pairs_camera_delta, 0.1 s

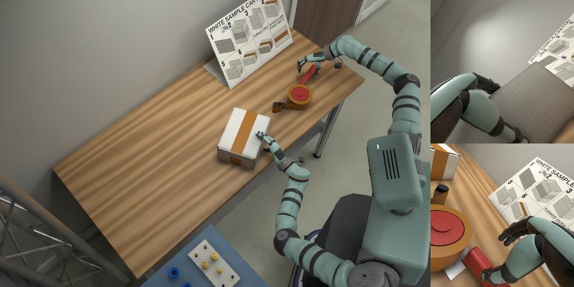R 401 -312 1693, -16 62 77, -94 -34 8, 51, tips 13 7 105, 18 71 105, 3 72 105. L 189 -6 1552, -60 -33 73, 34 72 61, 78, tips 13 6 105, 18 -84 106, 4 -85 105. Base. Camera 1419, -4 -49 -87

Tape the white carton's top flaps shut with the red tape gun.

R: position x=+0 y=+1 z=-5 rotation rx=-2.9 ry=+6.2 rz=+5.9 grip=+1 thumb thumb_x=+0 thumb_y=-1 thumb_z=+0 index index_x=+0 index_y=+0 index_z=+0 middle middle_x=+0 middle_y=+0 middle_z=+0 | L: position x=-1 y=+2 z=+5 rotation rx=-0.6 ry=+0.5 rz=-0.3 grip=-15 thumb thumb_x=+0 thumb_y=+0 thumb_z=-1 index index_x=+0 index_y=+11 index_z=+1 middle middle_x=+0 middle_y=+10 middle_z=+0 | base forward=+0 left=+0 turn_left=+0.0
